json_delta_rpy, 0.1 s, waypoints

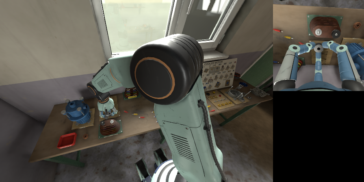R 412 198 888, 1 0 -100, 63 77 1, 22, tips 0 -18 146, 17 10 146, -16 9 146. Base. Head -26 46. Camera 51 175 1428, 63 -30 -72, -44 -90 0

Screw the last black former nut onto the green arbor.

{"arm": {"position": {"x": -26.6, "y": 3.7, "z": -10.7}, "rotation": {"roll": 0.0, "pitch": -0.1, "yaw": 20.2}, "grip": 0.05, "thumb": {"thumb_x": 0.0, "thumb_y": 13.8, "thumb_z": -6.4}, "index": {"index_x": -17.0, "index_y": -10.3, "index_z": -9.6}, "middle": {"middle_x": 17.8, "middle_y": -10.3, "middle_z": -10.3}}, "base": {"forward": 0.0, "left": -0.1, "turn_left": 0.0}}
